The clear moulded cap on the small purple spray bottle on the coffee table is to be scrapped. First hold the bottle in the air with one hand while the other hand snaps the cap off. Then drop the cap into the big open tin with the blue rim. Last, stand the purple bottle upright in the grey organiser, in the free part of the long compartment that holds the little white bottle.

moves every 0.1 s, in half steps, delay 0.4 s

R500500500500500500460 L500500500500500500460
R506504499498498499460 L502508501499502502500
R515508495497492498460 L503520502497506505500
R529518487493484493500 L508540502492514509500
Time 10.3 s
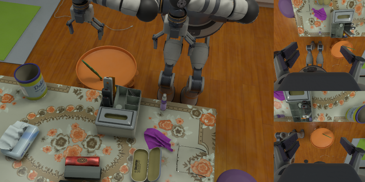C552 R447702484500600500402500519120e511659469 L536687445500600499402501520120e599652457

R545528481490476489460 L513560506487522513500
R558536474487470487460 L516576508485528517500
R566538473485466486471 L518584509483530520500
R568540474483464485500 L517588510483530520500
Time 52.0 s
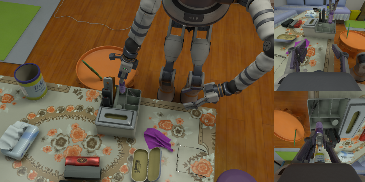C552 R484754465476597504483500401020e520635473 L560768445407536498498500600080e634683444

R496520501500498500500
R494540502
R494558502
R497572503498498501500
R499576502
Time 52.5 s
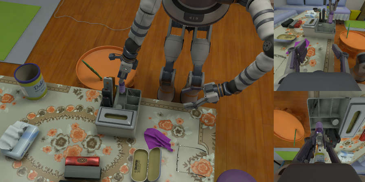C552 R483755465476597504483500401020e520635473 L560768445407536498499500600080e634683444

R500564500
R500548500500500500500
R502530499
R500516500
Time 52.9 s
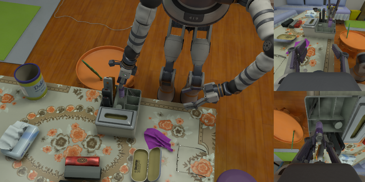C552 R483767466475597503485500401020e515644469 L560768445407536498498500600080e634683444

hold
hold
R500502500500500500535
hold
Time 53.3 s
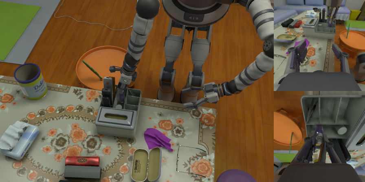C552 R483775466475597503485500401020e512653466 L560768445407536498498500600080e634682444

hold
hold
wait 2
R502496499
R502484499
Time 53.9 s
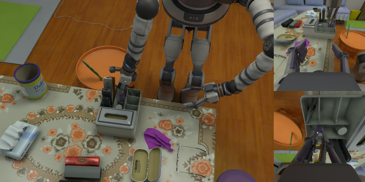C552 R482776466475597503485500401022e511654466 L560768445407536498498500600080e634683444

R506466498
R512440499
R522418498
R530406495
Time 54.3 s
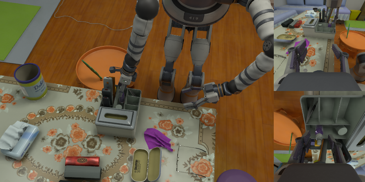C552 R482776466475597503485500401055e511654466 L560768445407536498499500600080e634683444

R534408496
R530428495
R522452498
R512476499
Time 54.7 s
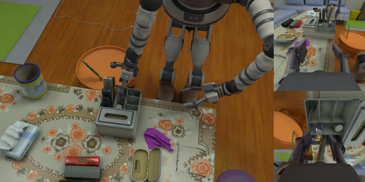C552 R485765465475597503485499401055e516644469 L560768445407536498498500600080e634683444

hold
hold
hold
hold
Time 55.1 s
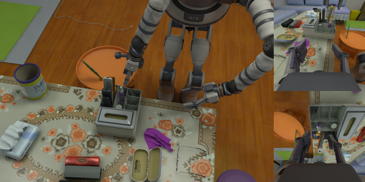C552 R490751464475597503485499401055e529633475 L560768445407536499499500600080e634683444

hold
hold
hold
hold
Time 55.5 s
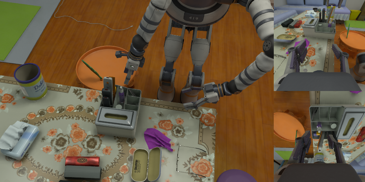C552 R491750464475597503485500401055e530632476 L560768445407536498499500600080e634683444

hold
hold
hold
hold
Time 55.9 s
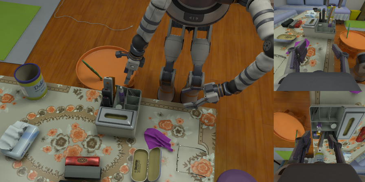C552 R491750464475597503485500401055e530632476 L560768445407536498498500600080e634683444

done
